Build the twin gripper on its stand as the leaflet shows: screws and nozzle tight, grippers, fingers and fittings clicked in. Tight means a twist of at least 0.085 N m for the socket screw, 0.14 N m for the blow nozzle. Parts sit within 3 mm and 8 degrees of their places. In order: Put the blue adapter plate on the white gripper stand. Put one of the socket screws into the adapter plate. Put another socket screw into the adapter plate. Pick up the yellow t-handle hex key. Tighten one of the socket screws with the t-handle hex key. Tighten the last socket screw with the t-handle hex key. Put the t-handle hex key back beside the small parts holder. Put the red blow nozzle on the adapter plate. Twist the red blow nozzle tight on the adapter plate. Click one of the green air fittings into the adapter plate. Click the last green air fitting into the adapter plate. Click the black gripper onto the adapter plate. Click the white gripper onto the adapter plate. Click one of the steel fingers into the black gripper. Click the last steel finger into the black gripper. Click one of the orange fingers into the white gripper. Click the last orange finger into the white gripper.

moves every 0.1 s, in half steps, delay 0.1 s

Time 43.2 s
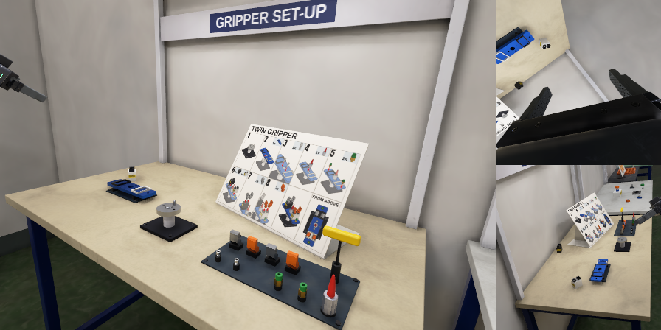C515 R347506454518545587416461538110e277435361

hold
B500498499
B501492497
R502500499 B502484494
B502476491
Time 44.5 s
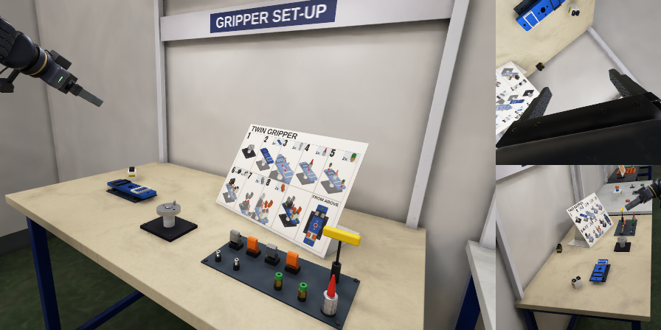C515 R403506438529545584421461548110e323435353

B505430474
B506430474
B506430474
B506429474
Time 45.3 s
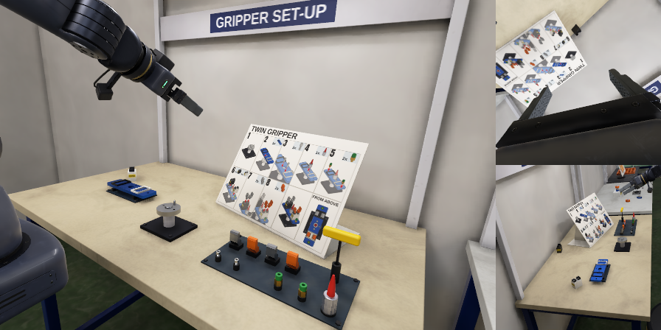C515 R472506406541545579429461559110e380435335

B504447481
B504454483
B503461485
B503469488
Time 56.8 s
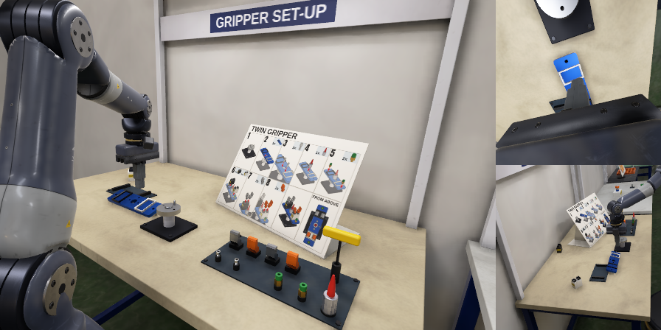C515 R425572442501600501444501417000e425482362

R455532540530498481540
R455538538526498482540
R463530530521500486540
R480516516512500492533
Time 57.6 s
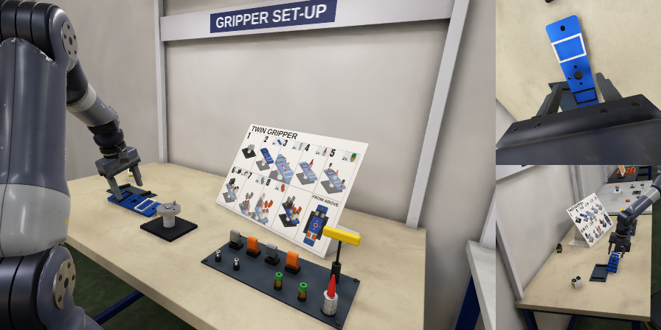C515 R414579452516596524447529420067e418483364

hold
R502512501
R503522503502500501500
R506524505
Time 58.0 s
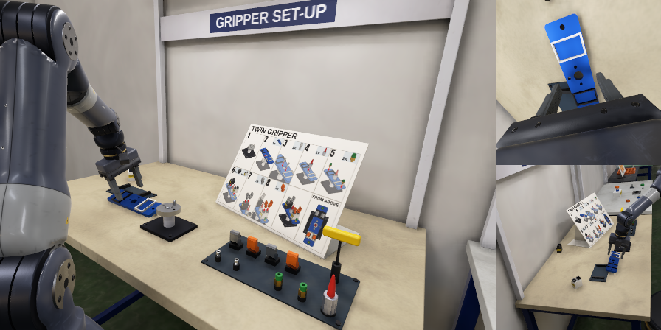C515 R414581452516596524447529420066e418483364

R506522505
R506522505
R506522505
R505522503
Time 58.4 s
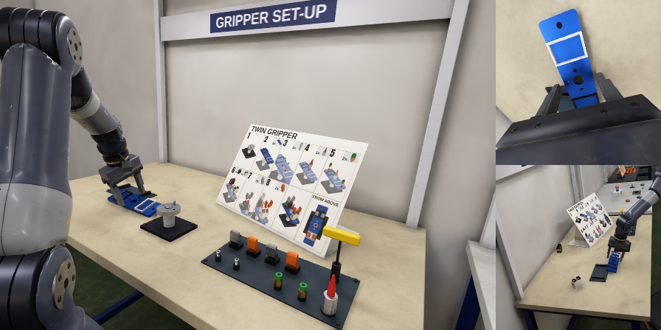C515 R415586454516596525447529420066e418485367

R505518503
R502510501
R502504499
hold
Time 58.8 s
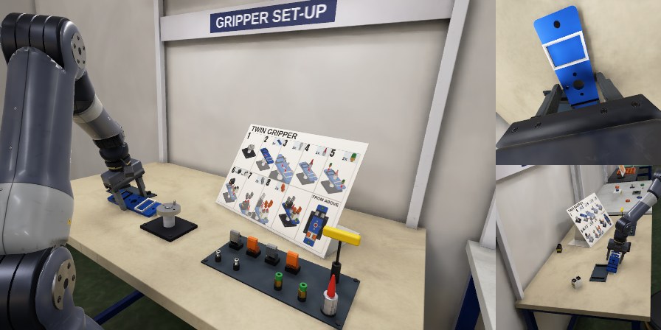C515 R416590454516596525447529420066e418486370

R500500500500500500460
R500500500500500500460
R500500500502500499460
R501498498502500499460
R501498498500500500490
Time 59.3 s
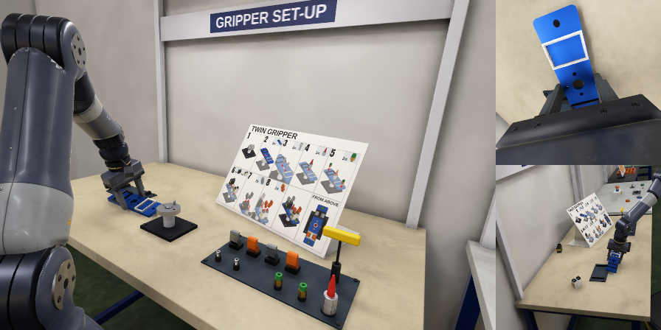C515 R415590455516595525447530420058e418486370

R501498498500500500490
R501498498500500500490
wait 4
R505476494
R509450487499500502500
R522432462495500506500
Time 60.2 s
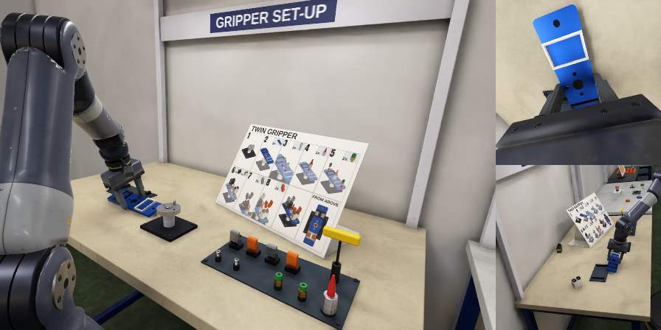C515 R416588454516596524447529420058e418486369

R538426437490500507500
R552430416486500508500
R558440406484500509500
R562456398484500509500
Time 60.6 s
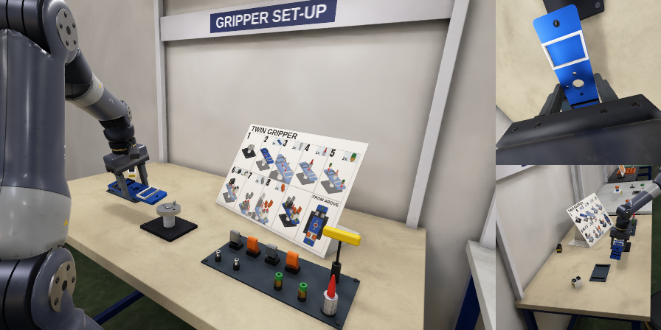C515 R423574442511598518446521419058e423480355

R563466396484500511500
R563480396484500511500
R561496401484500509500
R549508419487500506500
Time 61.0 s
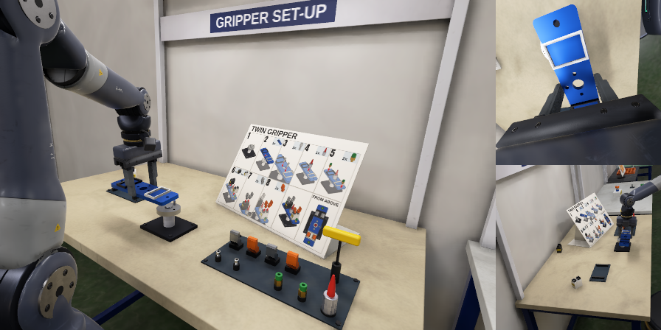C515 R436567421503600507445508417058e426477338

R534514444491502505500
R519510472
hold
hold
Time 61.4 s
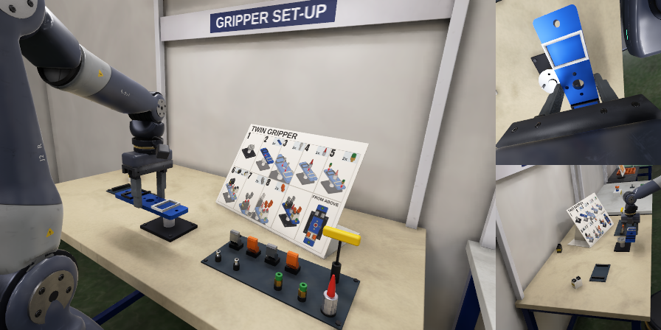C515 R444569408499600500444500417058e426476333

hold
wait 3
R500500500
hold
hold
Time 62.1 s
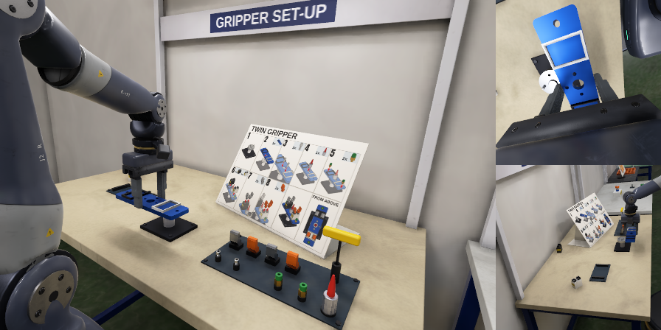C515 R444569408499600500444500417058e426476333

hold
R513498515
R524500533
R529502543
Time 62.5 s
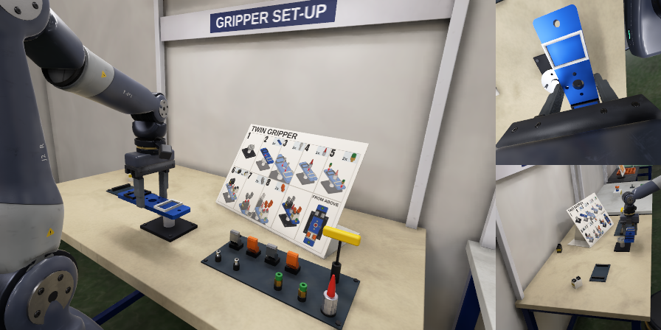C515 R447570412499600500444500417058e427476337

R530502545499502498500
R525504536
R517504524
R510502512
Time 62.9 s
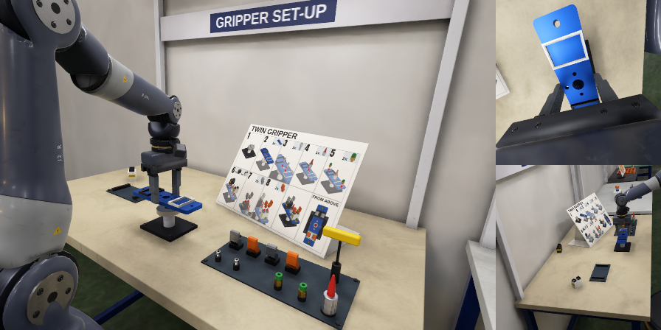C515 R452571420500600499443500418058e429478345

hold
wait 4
R499496498
hold
hold
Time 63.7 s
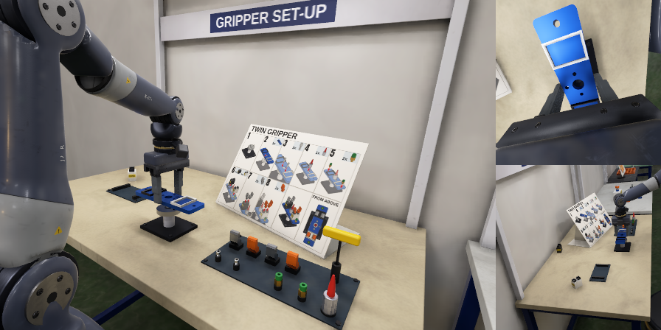C515 R452571421500600500443500418058e430478346

hold
R499502498501500502500
R500508500
R502512499
R501514498
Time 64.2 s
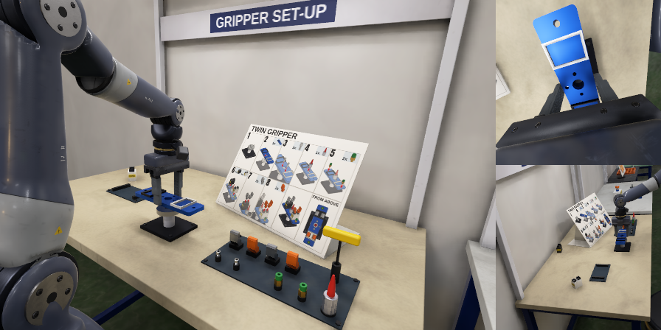C515 R452573421499600500443499418058e430478347

R501514498
R499512498
R499506498
R501500498
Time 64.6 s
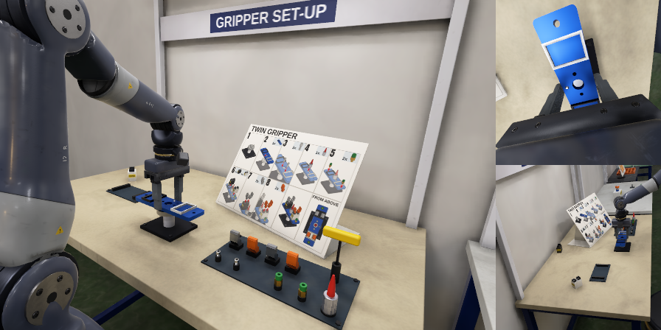C515 R452576421499600500443499418058e430478348

hold
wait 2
R499500498500500500516
hold
hold
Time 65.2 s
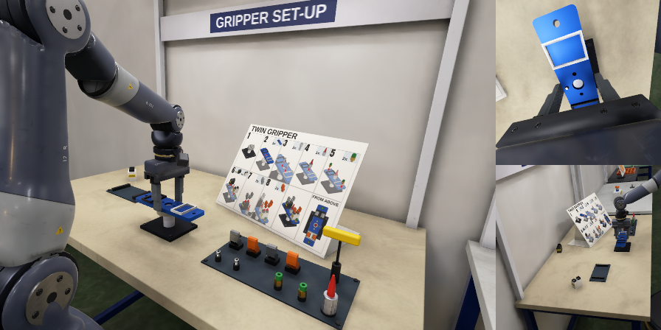C515 R452576421499600500443499418070e431478348

R502498499
hold
hold
hold
R501482498500498500500
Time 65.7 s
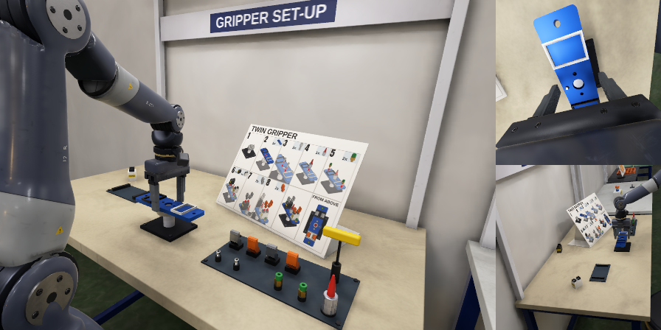C515 R452576421499600500443499418074e431478349

R505464494500490500500
R514462485502464499500
R524470474500438500460
R537480462500418500460
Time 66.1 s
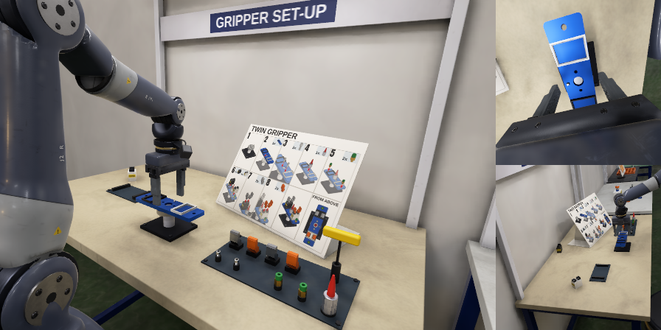C515 R454570419500600500459500409073e430477344

R549488452502406501460
R555492444502402501464
R557496444500402500500
R557502444499402498500
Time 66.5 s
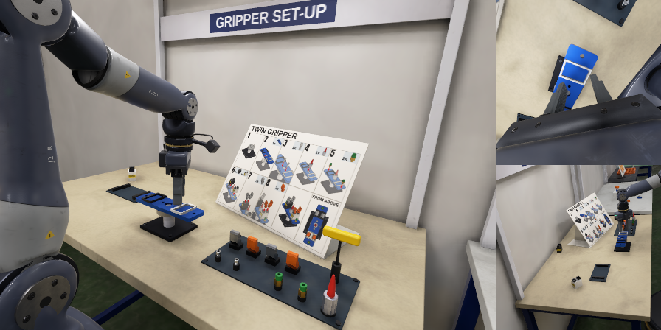C515 R465567408499600501528501404037e429477337

R555506446501402498500
R555512446502402499500
R555520446500400500500
R552530449499402498500
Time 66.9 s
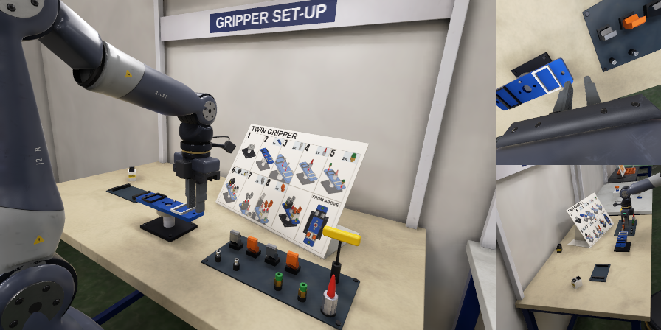C515 R476569398499600501580501440023e429476335

R547538453499402498500
R539538462499404498500
R532538468501406498500
R524532476501428498500
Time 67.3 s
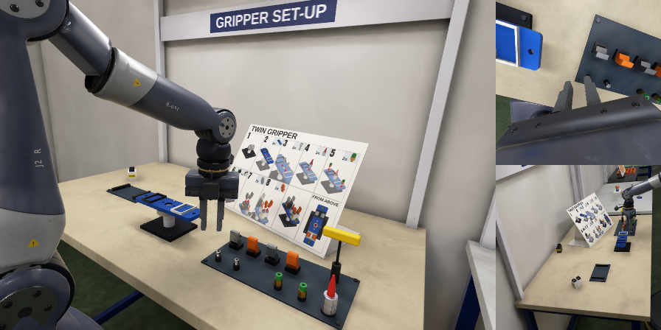C515 R487577387499600500599501517023e433477337

R516524483500456500500
R508510493500480500500
R503502497
hold
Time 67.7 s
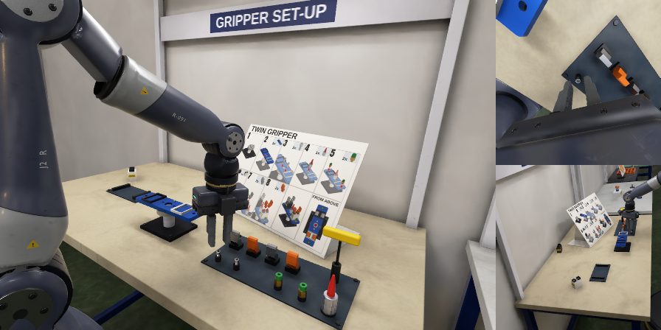C515 R490582384499600501590501544023e435477338

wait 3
R500500500
hold
hold
R499512496499500498500
R498524492
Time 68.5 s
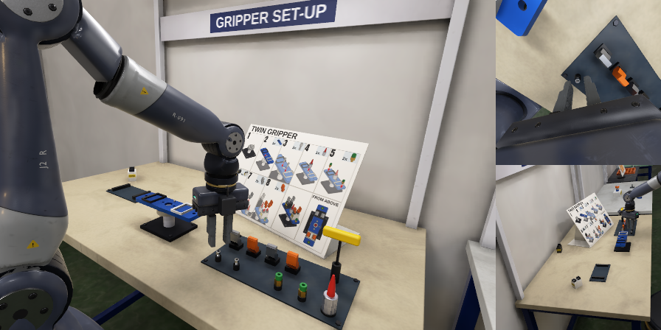C515 R490582384500600500590500544023e435477338

R498528492
R501522496500502500500
R500514500
R500504500
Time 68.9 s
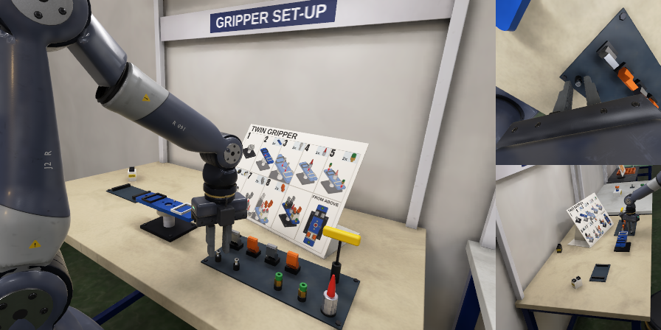C515 R489587383500600500590500543023e437478340

hold
R500498500500500500476
R500500500
hold
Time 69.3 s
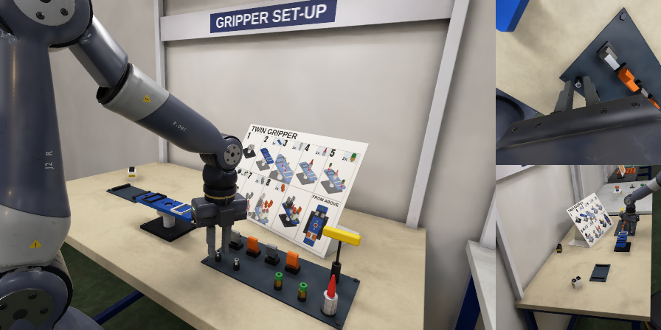C515 R489587383500600500590500543017e437478340

hold
hold
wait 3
R500478500500498500500
R497454503500492500500
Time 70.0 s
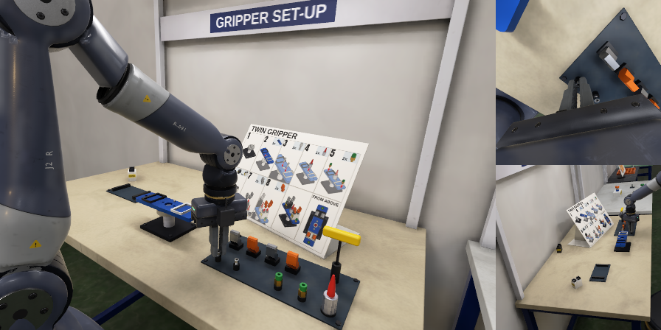C515 R489588383500600500590500543008e437478340

R483440513500470500500
R471442527500446500500
R456446542500424500500
R445454554501408502500
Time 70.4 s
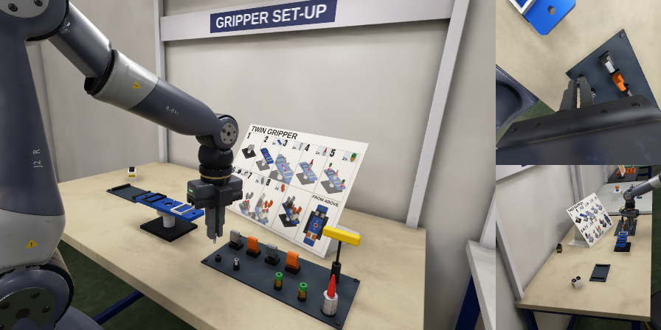C515 R485575388501600500574499568008e430476335

R436464560501402502500
R433470563501400502500
R435476563501402502500
R436480565501402502500
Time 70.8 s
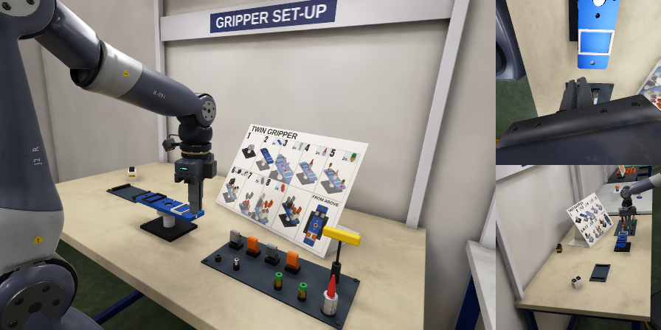C515 R471567401501600499510501600008e428476335

R432486568501398502500
R434494565501402502500
R438504560502404501500
R445512554502408501500
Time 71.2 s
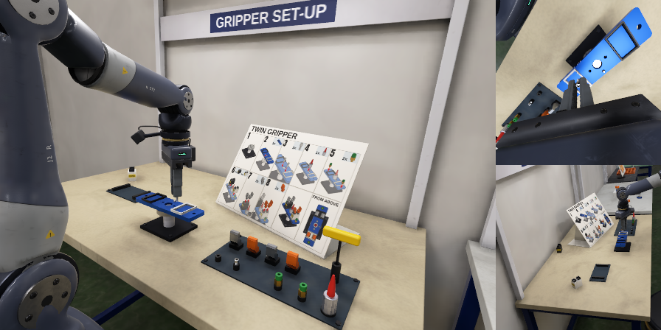C515 R458565414501600499446501584008e429477340

R458514541501430502500
R469514530501454502500
R487508514501478502500
R497502503
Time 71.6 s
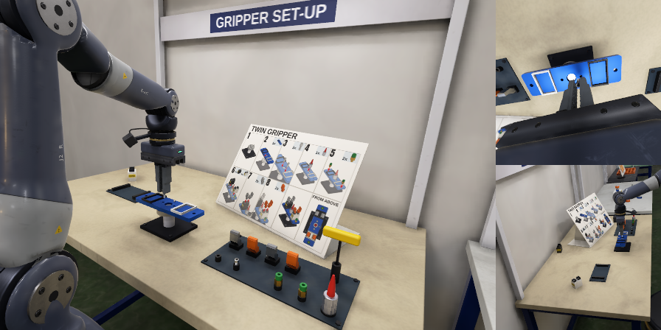C515 R448568423500600499410500544008e429478347

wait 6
R501500498
hold
hold
hold
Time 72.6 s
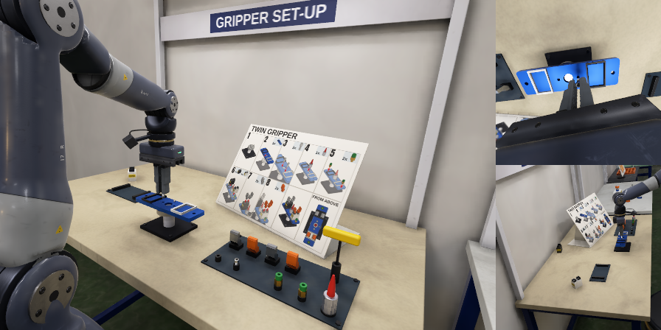C515 R448568423500600499410500543008e429478347

R501506498502500499500
R501514498
R501518498
R500514500
hold
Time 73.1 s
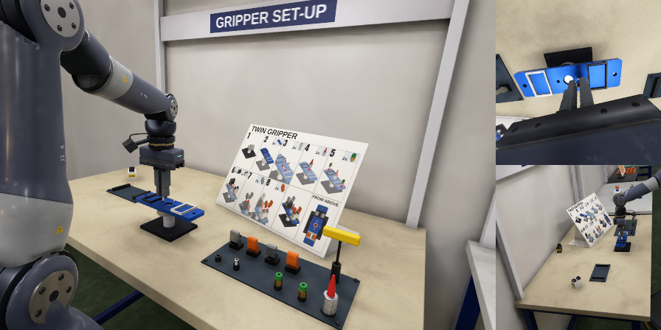C515 R448571423500600500410500543008e429478348

R499502498
hold
hold
R502506499
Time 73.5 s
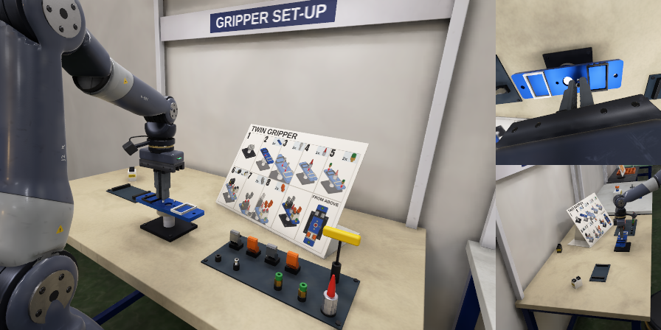C515 R448572423500600500410500543008e429478348

R502512499
R502514499
R499512498502508499500
R499508498502544499500
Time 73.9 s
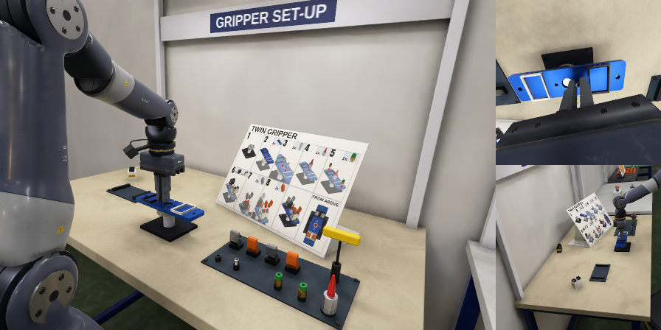C515 R448574423500600501410500544008e429478349

R500506500500584500500
R500506500498600501500
R500506500500604500500
R500506500500606500500
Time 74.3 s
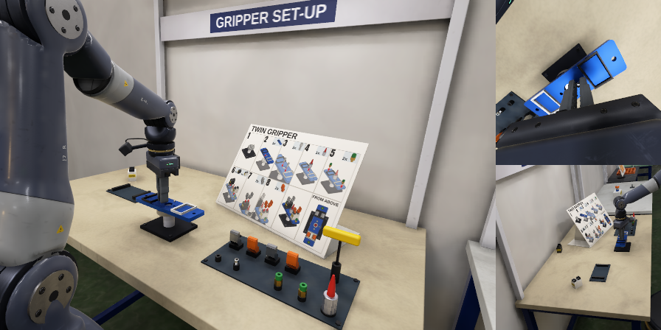C515 R448574423501600501459500591008e429478349

R502506499501606502500
R502506499501608502500
R502506499500606500500
R502506499500604500500
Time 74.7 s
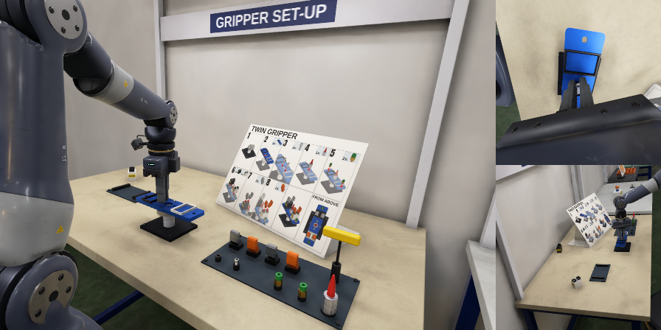C515 R448574424501600501535499594008e429478349

R502506499500606500500
R502506499500606500500
R502506499501606502500
R502506499501608502500
